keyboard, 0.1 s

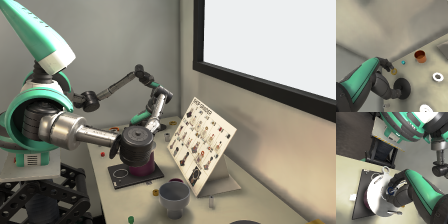R -130 491 994, 1 100 -1, -100 1 9, 24, tips 15 28 124, 24 65 126, 6 67 126, -10 42 58, -21 41 53. L -60 467 1412, 1 100 0, -85 1 -52, 65, tips 15 -7 124, 24 -87 125, 6 -87 125, -10 -40 66, -22 -39 60. Base. Camera 651, -1 35 94, 100 2 0

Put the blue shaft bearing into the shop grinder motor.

R> f3 x15
